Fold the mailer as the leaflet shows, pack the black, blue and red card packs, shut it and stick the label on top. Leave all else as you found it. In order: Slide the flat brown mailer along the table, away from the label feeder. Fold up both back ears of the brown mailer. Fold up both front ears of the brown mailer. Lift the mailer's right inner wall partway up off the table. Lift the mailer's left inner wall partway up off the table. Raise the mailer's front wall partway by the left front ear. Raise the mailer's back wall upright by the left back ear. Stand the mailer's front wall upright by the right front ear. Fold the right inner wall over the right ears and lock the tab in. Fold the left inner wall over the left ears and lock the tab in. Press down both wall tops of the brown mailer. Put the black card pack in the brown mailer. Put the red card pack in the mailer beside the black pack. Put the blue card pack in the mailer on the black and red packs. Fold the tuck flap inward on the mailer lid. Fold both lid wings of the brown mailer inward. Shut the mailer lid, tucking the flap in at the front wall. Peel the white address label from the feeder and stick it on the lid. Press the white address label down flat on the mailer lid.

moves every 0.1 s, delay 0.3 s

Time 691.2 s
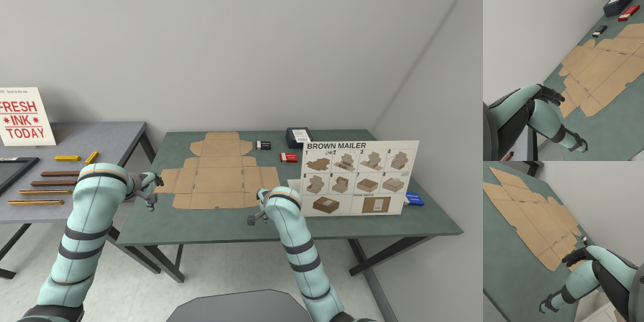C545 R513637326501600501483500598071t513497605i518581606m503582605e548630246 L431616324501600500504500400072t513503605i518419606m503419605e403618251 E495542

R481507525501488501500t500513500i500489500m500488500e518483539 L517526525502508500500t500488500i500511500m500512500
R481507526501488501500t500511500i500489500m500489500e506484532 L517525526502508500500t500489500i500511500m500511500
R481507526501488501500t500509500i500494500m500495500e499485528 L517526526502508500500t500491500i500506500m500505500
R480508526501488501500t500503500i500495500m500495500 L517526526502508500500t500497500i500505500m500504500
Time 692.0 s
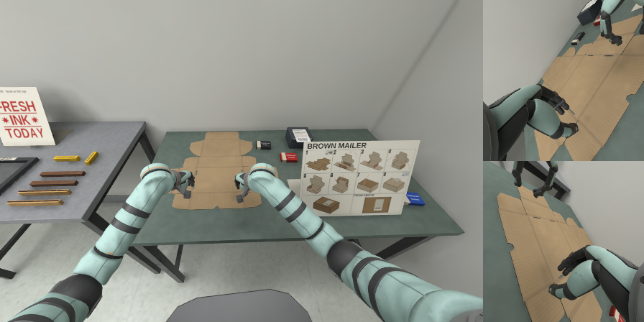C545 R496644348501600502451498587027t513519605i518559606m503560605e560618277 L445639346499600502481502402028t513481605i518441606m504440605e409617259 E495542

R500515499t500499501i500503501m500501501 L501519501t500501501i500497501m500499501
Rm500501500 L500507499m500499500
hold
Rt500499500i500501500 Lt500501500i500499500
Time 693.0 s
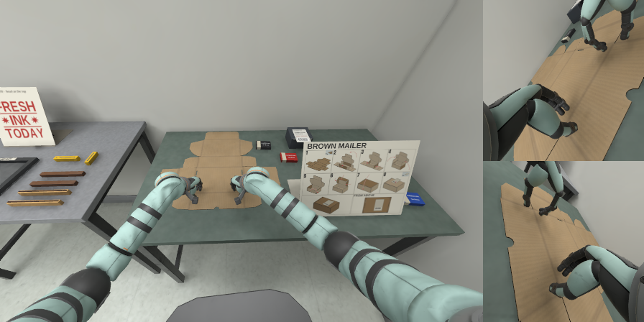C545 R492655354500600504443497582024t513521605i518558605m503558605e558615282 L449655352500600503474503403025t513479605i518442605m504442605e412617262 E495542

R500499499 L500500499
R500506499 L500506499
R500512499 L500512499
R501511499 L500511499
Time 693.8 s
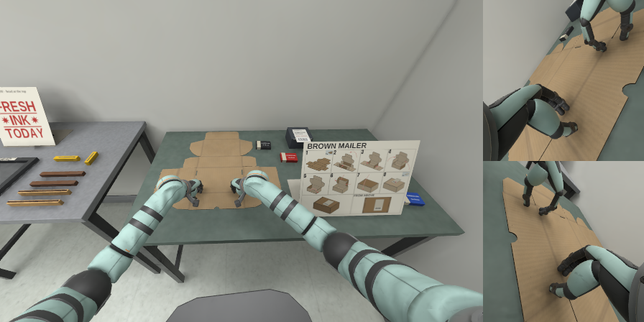C545 R492660354500600504443497582024t513521605i518558605m503558605e558615281 L449660352500600503474503404025t513479605i518442605m504442605e413617261 E495542

R494505492500502500500 L493505496500502500500
R489505485500504500500t503497501e497506493 L489504492500504500500t500503501
R484504478500506500500t506496501e498506492 L484504488500507500500t498505501
R481504471500508500500t507495502e497507491 L480504484500509501500t497507502
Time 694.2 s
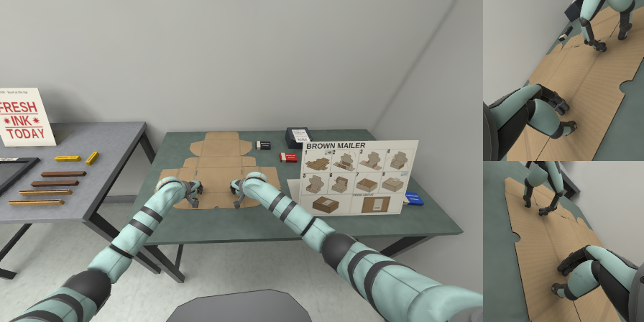C545 R491661353500600504444497583021t509524603i518558605m503558605e556616282 L448661352500600503473503404021t514476604i518442605m504442605e412617262 E495542

R479504467499510500500t508494502e495506491 L479504482500510501500t496509502
R479505466499511500500t508493502e491507489 L479504482500510500500t496510502i500502500
R480505467500511500500t509492502e486510483 L481504482499510500500t496511502
R482504469500510500500 L483504484499510501500t495513502
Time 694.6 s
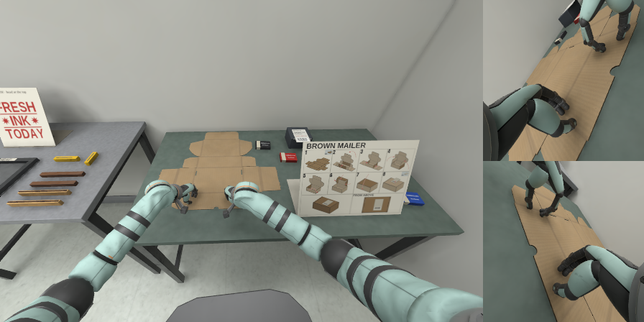C545 R485660345500600504451497587021t509525603i517558605m503558605e555618278 L443661348501600504464504407020t515473603i518441606m504442605e405616257 E495542

R483504471499509500500t509491502 L484504485500509501500t495514502
R486505476500507500500t509490502 L487504487500508500500t495514502
R489504481500506500500t508489502 L490504490500506500500t496514502
R493501489t507488502 L493501494t496515501
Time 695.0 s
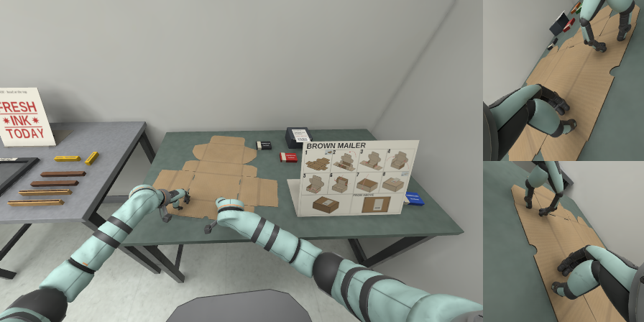C545 R476660331501600504467497594020t512525604i518558605m503558605e550621272 L435660341501600504449504414020t514475604i518443605m504442605e396614253 E495542

R497494495t506487502 L497494497500502500500t497514501
R502477499501499500500t502489501 L499475500t498511500
R506460502502497501500t496500500e505496508 L501455501502503498500t501498500
R513462507503493503500t494506499e524491524 L503453503505507495500t503492499
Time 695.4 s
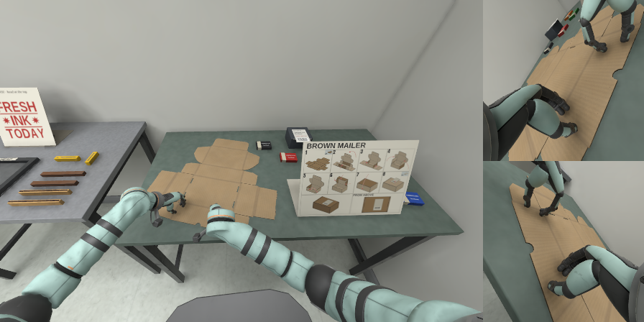C545 R472660324501600503473498596025t518520605i518558605m503558605e544624266 L432660337501600503444503417028t511483605i518443605m504442605e392612250 E495542

R522472512505488504500t494508499e539488528 L504459507508511492500t503491499
R525479515505485504500e543487522 L504464509509513491500t502493499
R525481516505485504500e542486517 L503466510509513491500
R525483516505485504500 L503468510509513491500
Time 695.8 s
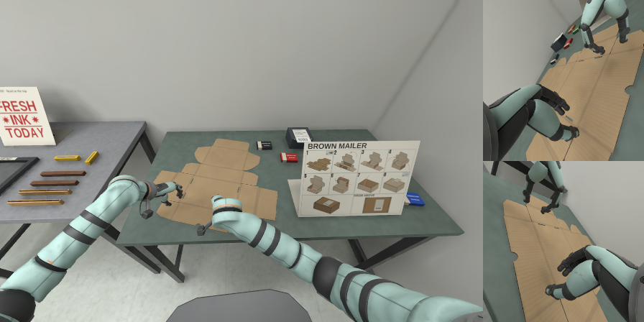C545 R477646327498600507465493594028t515517605i518558605m503558605e550622270 L433643339507599509438511423029t511484605i518443605m504442605e387607251 E495542

R525483516505485505500 L503470509508512491500
R525482516505485505500 L502481505505507494500
R525483515505485504500 L501494500
R525483515505485505500
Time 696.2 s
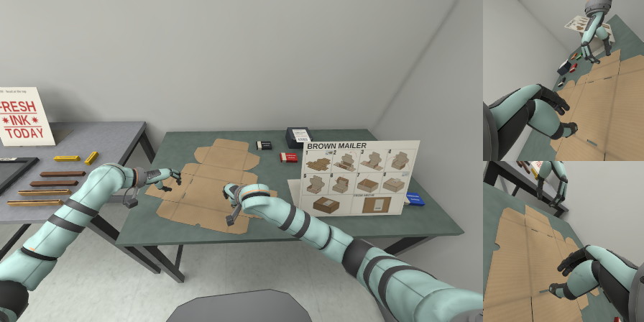C545 R486639333491599513448484584025t513521605i518558605m503558605e568616278 L434630343521596518427528437025t513479604i518443605m504442605e384603253 E495542

R525483516505485505500 L501499499500500500500
R525484516505485504500
R523484515505486504500
R514489509503491503500
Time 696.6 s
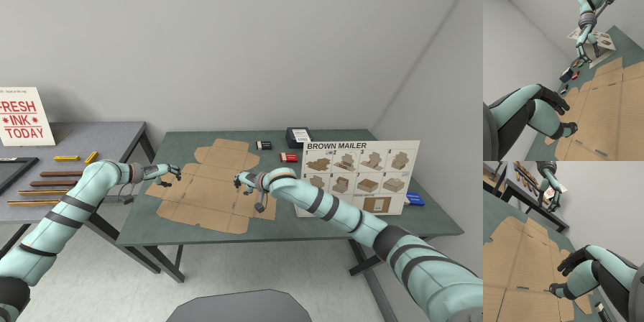C545 R496632340480597517431474568024t513521605i518558605m503558605e585606282 L435626344527594521425534443025t513479604i518443605m504442605e384602255 E495542

hold
R500499499
hold
hold
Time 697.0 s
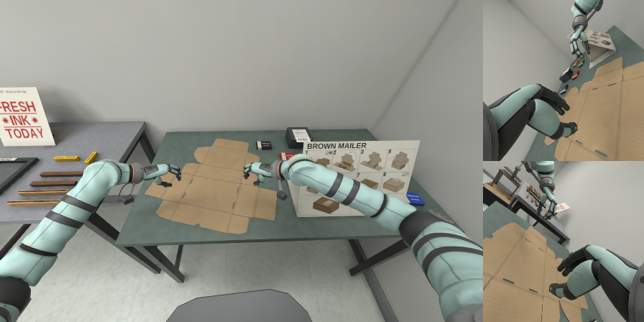C545 R505626347471594519421466551024t513521605i518558605m503558605e596594285 L435626344527594521425534443025t513479604i518443605m504442605e384602255 E495542

L500498499
hold
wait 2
B501503497
B503514487
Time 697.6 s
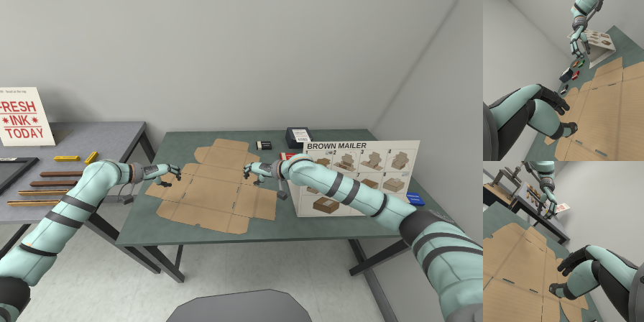C545 R505626347471594518421466551024t513521605i518558605m503558605e596594285 L435626344527594521425534443025t513479604i518443605m504442605e384602255 E495542

R499499499 B505528474
B508540463
B511549454
B513554449
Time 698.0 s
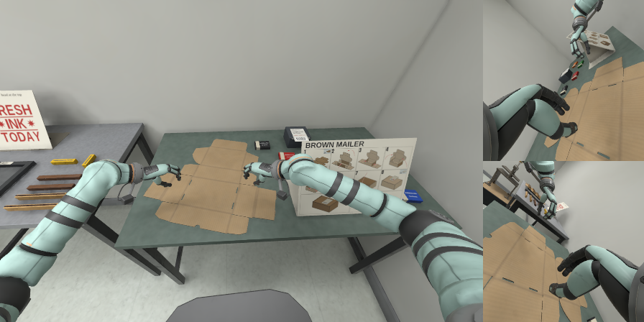C545 R504626347471594518421465551024t513521605i518558605m503558605e594594286 L434625345527594521425534443025t513479604i518443605m504442605e383602254 E495542

B513556447
B512553450
B511546456
B508535466
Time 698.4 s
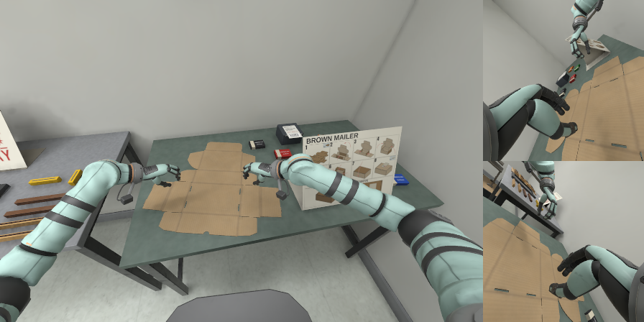C545 R505626347472594518421466551024t513521605i518558605m503558605e598595288 L435626345528594521425535443025t513479604i518443605m504442605e388602253 E495542

B505523478
B502510491
hold
hold
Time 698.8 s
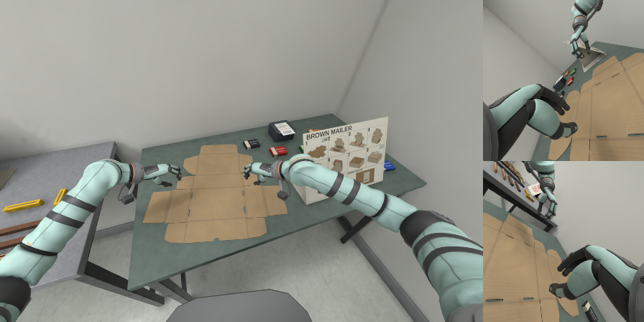C545 R506626347472594518421466551024t513521605i518558605m503558605e598594285 L436626344528594521425535443025t513479604i518443605m504442605e387602255 E495542

hold
hold
hold
R499502499 L499502499
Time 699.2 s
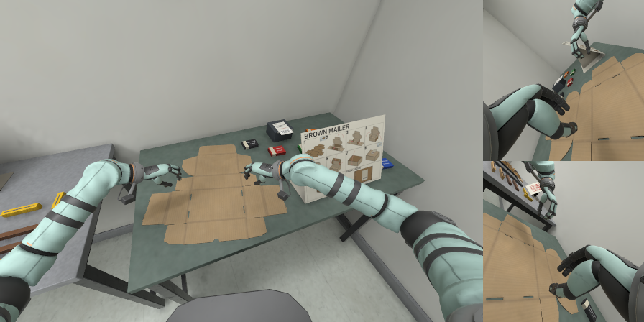C545 R505626347471594518421466551024t513521605i518558605m503558605e595594285 L435625344527594521425534443025t513479604i518443605m504442605e383602255 E495542

R501509499e502504504 L501508499e494503502
R501517499e504509508 L502517499e489507504
R501522499e504515508 L501522499e490513504
R500520500e504515507 L500520500e492514504
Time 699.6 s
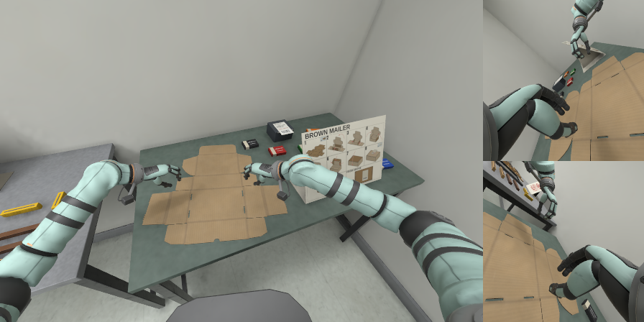C545 R505627347472594518421466551024t513521605i518558605m503558605e596595285 L435626344528594521425534443025t513479604i518443605m504442605e385602255 E495542

R500516499e504514507 L500516499e492512504
R500507498e504510507 L500508498e491507504
Re502502505 L500499498e494500503
R501497499
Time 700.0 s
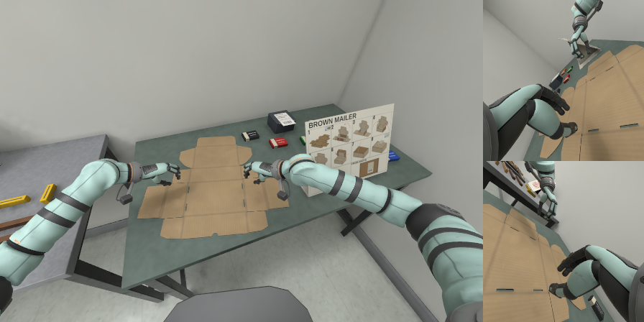C547 R505627342471594518421466551024t513521605i518558605m503558605e598590283 L435627340527594520425534443024t513479604i518443605m504442605e381596251 E495542

hold
hold
hold
R491512507497502494500 L509511506496497505500
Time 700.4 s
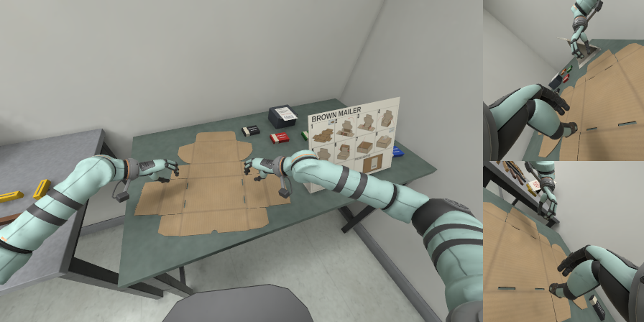C548 R506624341471594519421466551024t513521605i518558605m503558605e600588284 L435624338527594521425534443024t513479604i518443605m504442605e378594250 E495542

R482524514493503488500 L518523511492493510500
R479527516492503486500 L521527513491491512500
R480525515492504487500 L520526513491492513500
R483522513494504489500 L518522511492493512500
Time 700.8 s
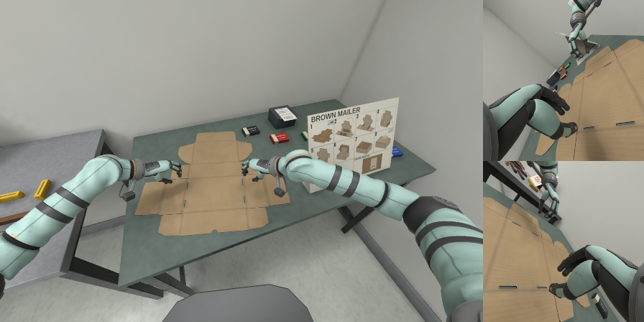C548 R503628343478596516420473554024t513521605i518558605m503558605e597589286 L438628341522596517425528439024t513479604i518443605m504442605e379594253 E495542

R487517510495502491500 L516518508494493509500
R493509504497501494500 L510509504497496505500
L504501500499499502500
hold
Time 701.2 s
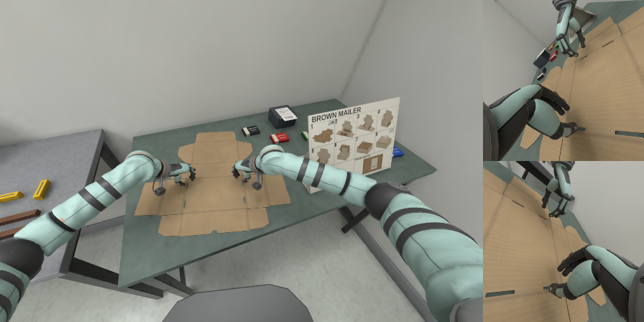C548 R496639349495600506420492559024t513521605i518558605m503558605e580590295 L445639345505600507429508430024t513479604i518443605m504442605e388594264 E495542

R501498499
hold
hold
L500499500
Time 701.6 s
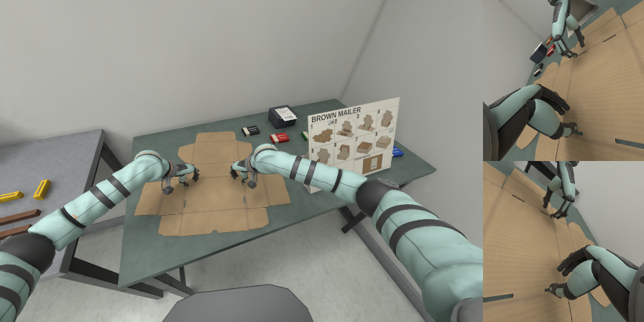C548 R494642350500600503420498560024t513521605i518558605m503558605e576589297 L447641346500600504432502427024t513479604i518443605m504442605e391595267 E495542

R501498500 L500500499
hold
hold
hold
R499506497 L499504498
